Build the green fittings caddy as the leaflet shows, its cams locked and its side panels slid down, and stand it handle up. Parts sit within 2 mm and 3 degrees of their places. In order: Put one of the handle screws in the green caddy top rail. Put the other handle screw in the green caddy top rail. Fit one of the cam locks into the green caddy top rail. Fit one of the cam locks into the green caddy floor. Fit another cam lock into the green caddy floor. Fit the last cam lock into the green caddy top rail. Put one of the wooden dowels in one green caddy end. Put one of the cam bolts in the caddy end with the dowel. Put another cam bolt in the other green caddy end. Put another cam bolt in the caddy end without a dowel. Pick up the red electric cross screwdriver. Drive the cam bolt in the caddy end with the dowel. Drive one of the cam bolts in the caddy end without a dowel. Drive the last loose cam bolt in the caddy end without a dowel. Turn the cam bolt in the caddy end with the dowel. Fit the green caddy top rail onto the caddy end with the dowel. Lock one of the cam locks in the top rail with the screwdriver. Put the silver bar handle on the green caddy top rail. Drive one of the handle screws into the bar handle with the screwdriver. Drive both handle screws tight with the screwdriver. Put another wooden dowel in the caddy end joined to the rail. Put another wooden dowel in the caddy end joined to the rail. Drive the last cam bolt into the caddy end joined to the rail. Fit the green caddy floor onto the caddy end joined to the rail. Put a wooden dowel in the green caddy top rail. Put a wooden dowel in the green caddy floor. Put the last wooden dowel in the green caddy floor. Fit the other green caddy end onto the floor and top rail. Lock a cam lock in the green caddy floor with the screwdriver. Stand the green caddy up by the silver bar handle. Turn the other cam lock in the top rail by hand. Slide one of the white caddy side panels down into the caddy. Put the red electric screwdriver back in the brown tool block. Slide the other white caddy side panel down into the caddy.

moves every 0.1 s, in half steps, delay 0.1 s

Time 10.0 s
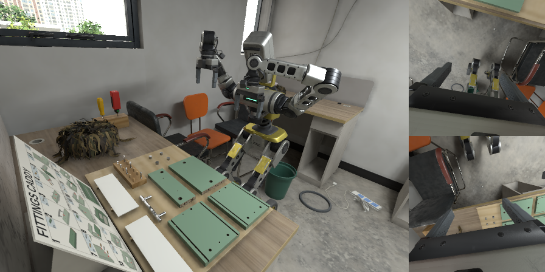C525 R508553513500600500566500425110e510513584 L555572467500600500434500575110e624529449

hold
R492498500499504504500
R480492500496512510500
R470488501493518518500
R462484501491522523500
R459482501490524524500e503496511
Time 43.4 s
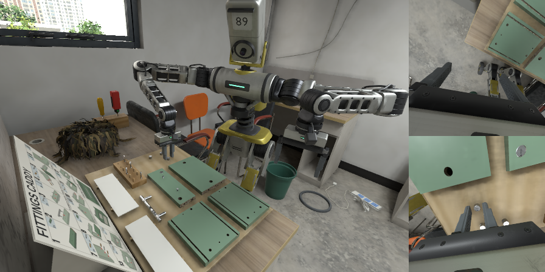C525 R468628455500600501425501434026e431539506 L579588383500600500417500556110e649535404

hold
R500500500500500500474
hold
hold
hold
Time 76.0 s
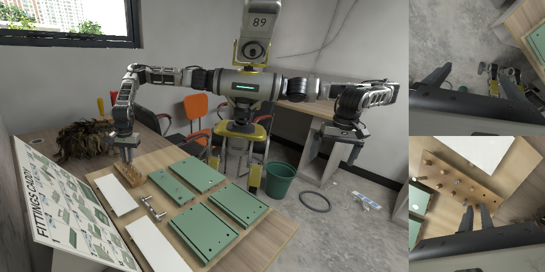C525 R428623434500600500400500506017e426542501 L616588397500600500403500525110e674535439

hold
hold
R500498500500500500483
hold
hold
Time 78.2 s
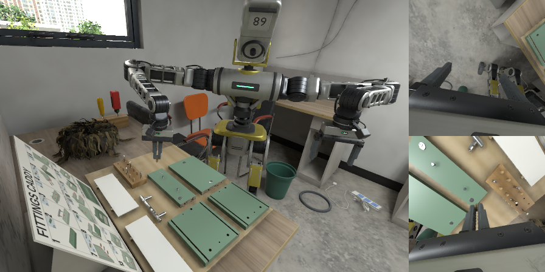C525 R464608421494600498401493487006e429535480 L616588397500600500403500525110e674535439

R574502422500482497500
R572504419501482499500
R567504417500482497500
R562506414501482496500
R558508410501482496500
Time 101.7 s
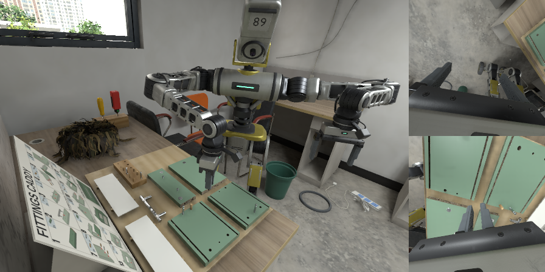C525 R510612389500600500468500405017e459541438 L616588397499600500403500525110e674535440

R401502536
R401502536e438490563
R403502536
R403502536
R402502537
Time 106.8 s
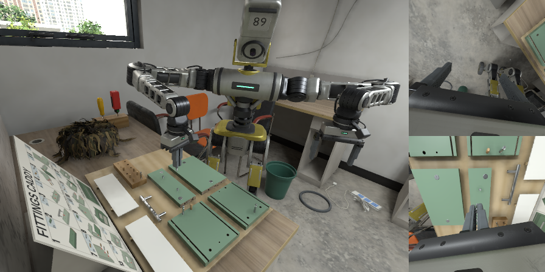C525 R487603402499600500441499419005e440535458 L616588397500600500403500525110e674535439

R606518486499518499500
R605522487500518497500
R603526488500516500500e567510443
R595534491500516500500e570512448
R579542492499514499500
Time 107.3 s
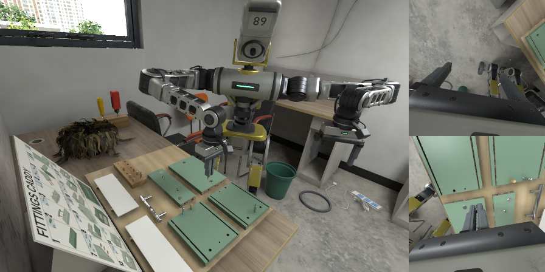C525 R516609398499600500429500430005e456538440 L616588397500600500403500525110e674534439

R545548498
R516546499
R501530499500500500500
hold
hold
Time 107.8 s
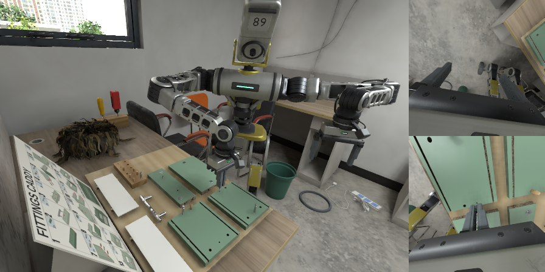C525 R524619398500600500425500434005e465544434 L616588397500600500403500525110e674535439

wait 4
R499502501
hold
R499502501
hold
hold
R500504500
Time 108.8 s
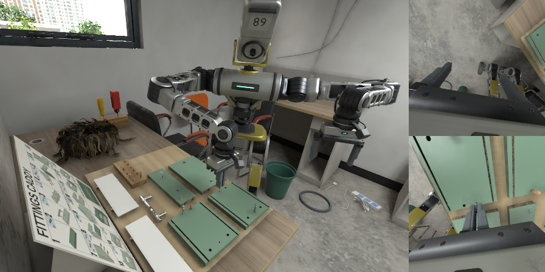C525 R524620398500600500425500434005e465544434 L616588397500600500403500525110e674535439

R501506499
R501508499
R500510500
hold
hold
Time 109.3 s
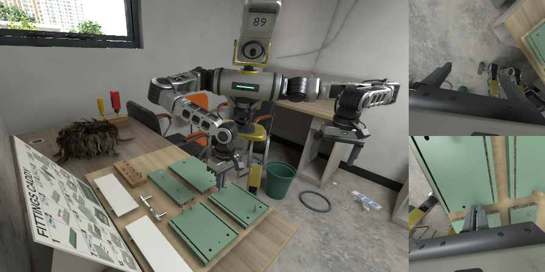C525 R524621398500600500425500434005e466545434 L616588397500600500403500525110e674535439

hold
R500502500500502500512
hold
hold
R500500500
R500484500
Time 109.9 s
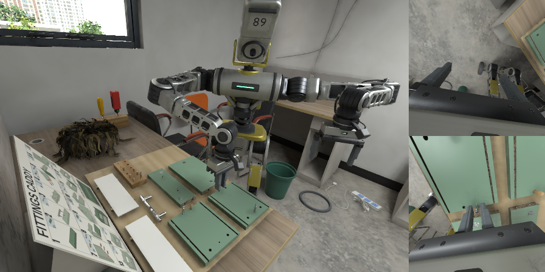C525 R524621398500600500425500434017e465545434 L616588397500600500403500525110e674535439

R499456501
R491440508506506500540
R480446520514516497540
R471462528521522493539
R467472532524526493500
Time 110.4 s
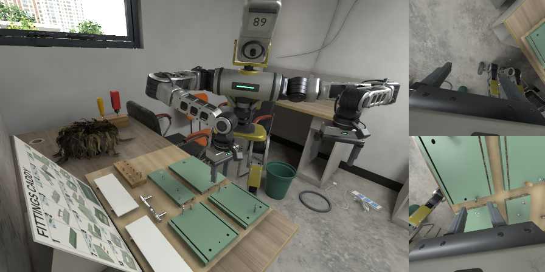C525 R522611400501600504421503439057e463540436 L616588397500600500403500525110e674535439

R466478534526528495500
R467480532526528495500
R467480532526528492500
R467480532524526493500
R467480532526526495500
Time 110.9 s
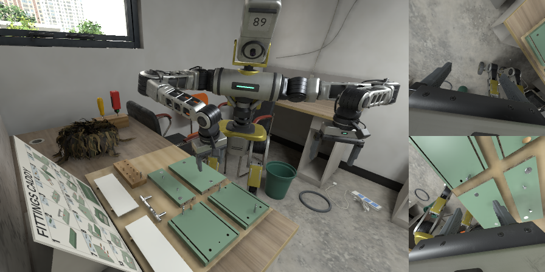C525 R513604409512596525409521463070e454540442 L616588397500600500403500525110e674535439

R469478531526528495500
R469478531524528493500
R469478531524526493500
R469478531524526493500
R469478531524528493500
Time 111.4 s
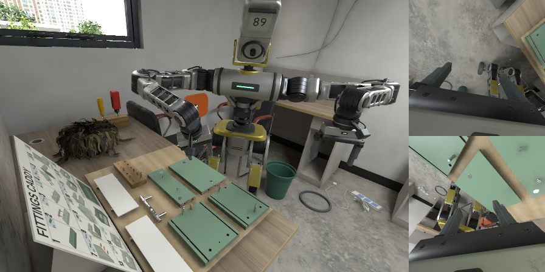C525 R504599417526587542405531493070e445541450 L616588397500600500403500525110e674535439

R469478531526528495500e473496535
R469478531526526495500
R470478529524526493500
R471480531524528493500
R471482531526528495500
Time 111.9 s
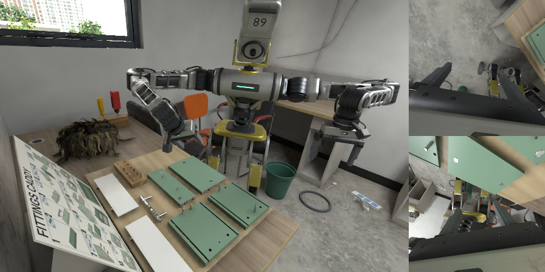C525 R496592425543574551410535525070e438541460 L616588397500600500403500525110e674535439

R471482531526528495500
R471482531524528496500
R470482532524528496500
R471484531523528495500
R471484531523528495500
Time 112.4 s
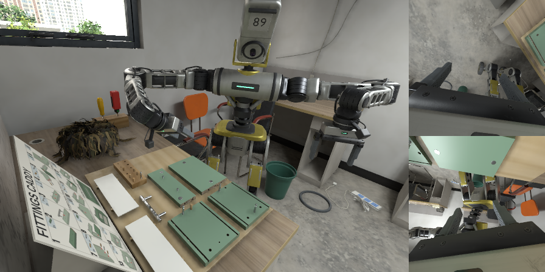C525 R488587434560560553422529556070e431542472 L616588397500600500403500525110e674535439

R471484531524528496500
R471484531524528496500
R473486529524528496500
R473486529523528497500
R471486531523528497500
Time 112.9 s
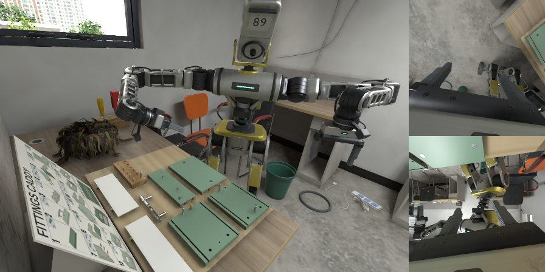C525 R480583442576546546442517580070e427543487 L616588397500600500403500525110e674535439

R470484529524528496500
R470486529524528496500
R470486529523528497500
R470486529523528497500
R470486529523528497500
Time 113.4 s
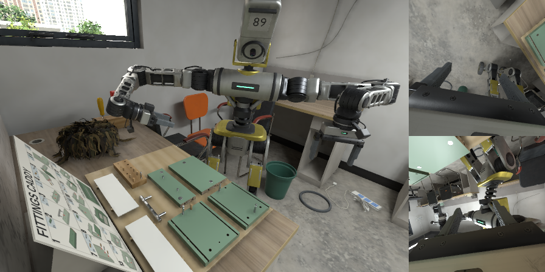C525 R472579450588535532466499594070e426544503 L616588397500600500403500525110e674535439

R469488531523528497500
R467488532521530499500
R467488532521530499500
R467490532521530499500
R466492534521530499500
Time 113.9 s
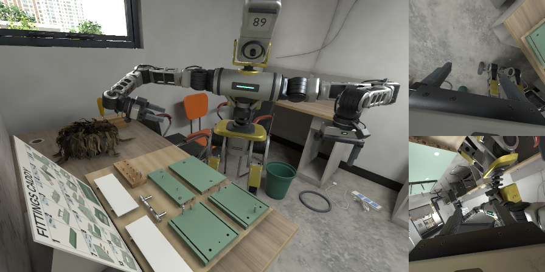C525 R463576459595529513493479598070e428544520 L616588397500600500403500525110e674535439

R464490535521530502500
R463490534521530502500e526508555
R463492534521530502500
R464492535520530500500
R464492535521530502500
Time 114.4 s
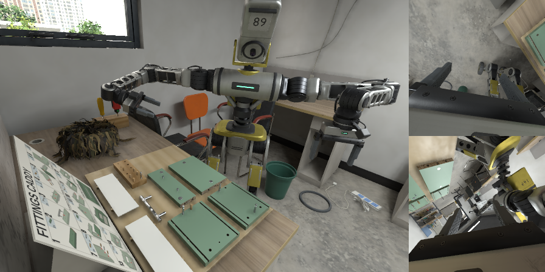C525 R453573468595529490521461589070e435546536 L616588397500600500403500525110e674535439

R463492534521530502500
R461492535521530502500
R461494538520530503500e528496537
R460494539518530504500e529498536
R459494541518530504500e528492534
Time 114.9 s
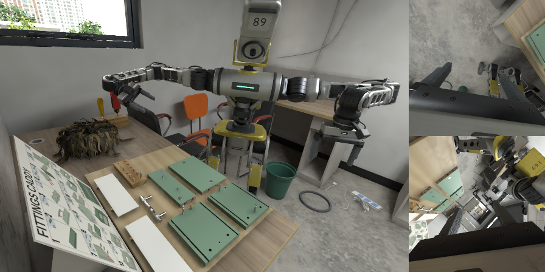C525 R443571478589535470545445570070e443544548 L616588397500600500403500525110e674535439

R457494542518530504500e528488529
R456496543520532506500e525490526
R456496546518532507500
R456496546517530509500
R454498548518530510500
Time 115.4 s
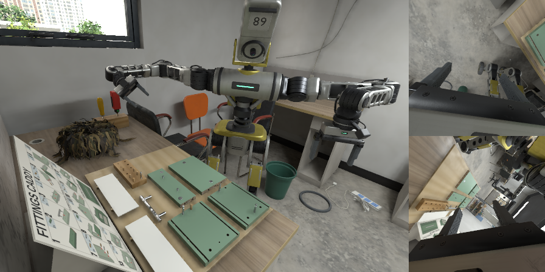C525 R431570490575546452566438543070e450541556 L616588397500600500403500525110e674535439

R453498549518532510500
R453498549517532511500
R451498550517530511500e517484511
R451498553517530511500e515486510
R451500556515530513500e520486512
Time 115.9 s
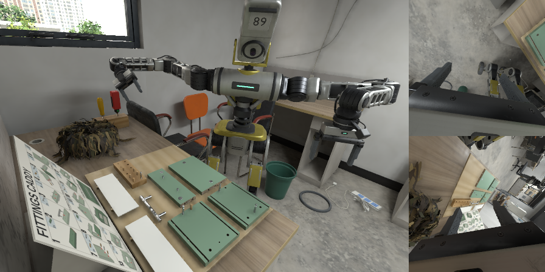C525 R418569503554561442580441512070e456536560 L616588397500600500403500525110e674535439

R451500556517530514500e518486510
R451502559515530516500
R450502563514530517500
R450504566515528519500
R450506566515528521500
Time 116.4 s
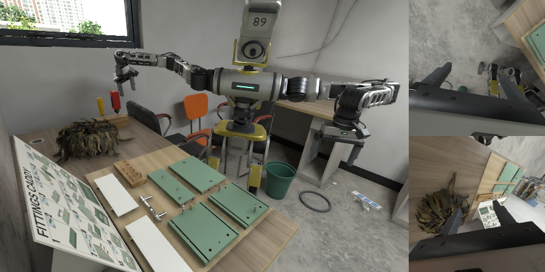C525 R405569519527575440586453480070e461532563 L616588397500600500403500525110e674535439

R450506569514528523500
R450506572514526523500
R450506572514526523500
R450508572514526523500e513504507
R461506558511520520500
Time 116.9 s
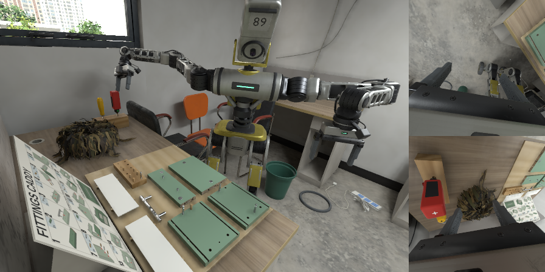C525 R391571538496585448585475453070e465529565 L616588397500600500403500525110e674535439

R483502528
R497500506
hold
hold
hold
R478502529504510510500
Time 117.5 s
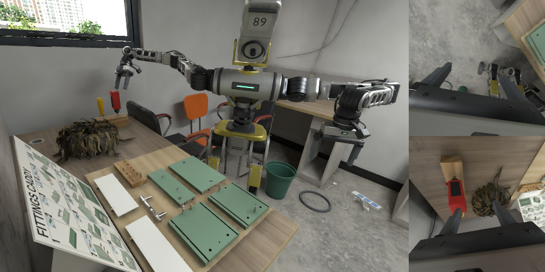C525 R386571546485587453582485445070e466530565 L616588397500600500403500525110e674535439

R460504559510520518500
R461506560510520518500
R473504544508514514500
R486502522506508509500
R496500507
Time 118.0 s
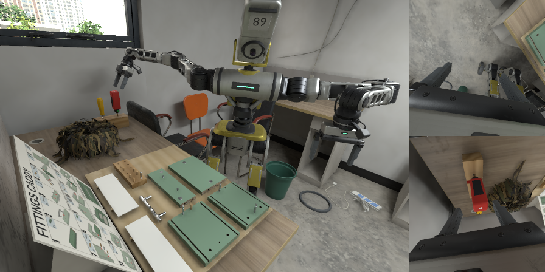C525 R378572557468587462575499434070e467530566 L616588397500600500403500525110e674535439

hold
hold
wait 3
R499518487500510500500
R496536473500518500500
R492550466500518500500
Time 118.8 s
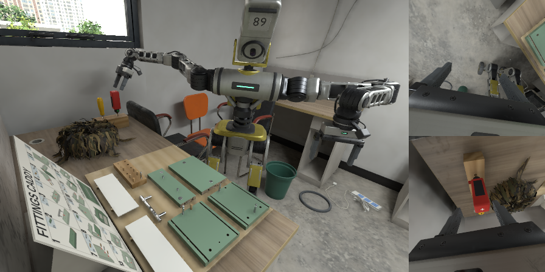C525 R378575556465587464571500430070e468530567 L616588397500600500403500525110e674535439

R488556467500516500500e500518503
R483556474e490524498
R480548480e483522494
R480542483e479522493
R483536486
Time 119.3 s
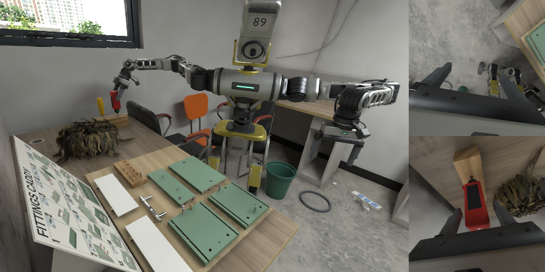C525 R374589548462587468565500424070e467535567 L616588397500600500403500525110e674535439

R490520493
R499506499
hold
hold
hold
R500500500500500500460
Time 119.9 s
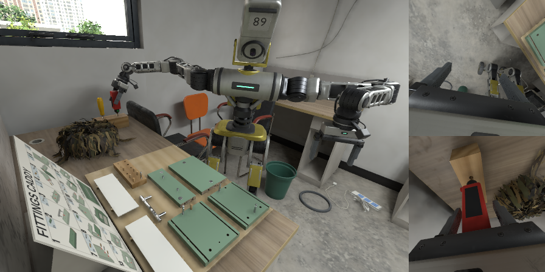C525 R372593547462587468565500424070e465538566 L616588397500600500403500525110e674535439

R500500500500500500460
R500500500500500500460
R500500500500500500490
R500500500500500500490
R500500500500500500490
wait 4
R500478500
